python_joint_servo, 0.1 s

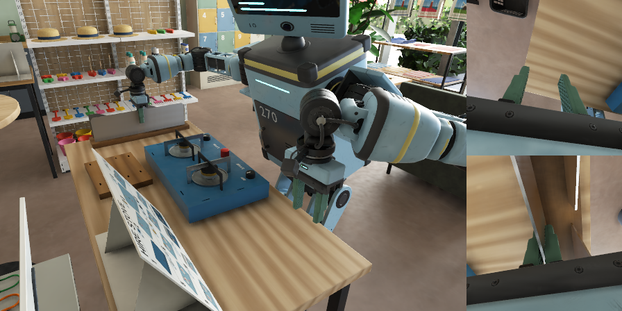R joints 96 86 -86 86 90 -83 0, 396 -613 84, 1 0 -100, -1 -100 0, 5. L joints 142 84 -110 125 101 -100 45, 340 403 216, 0 1 -100, 6 -100 -1, 46. Torso joints 476. Base. Camera 745 779 614, -46 -76 -46, -86 52 0
right.servo_j([1.674, 1.500, -1.493, 1.496, 1.566, -1.447, 0.001])
right.gripper.move(0.005)
left.servo_j([2.473, 1.457, -1.916, 2.179, 1.767, -1.752, 0.789])
left.gripper.move(0.046)
torso.move(0.476)
base.move(0.000, 0.000, 0.000)

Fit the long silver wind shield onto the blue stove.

right.gripper.move(0.000)
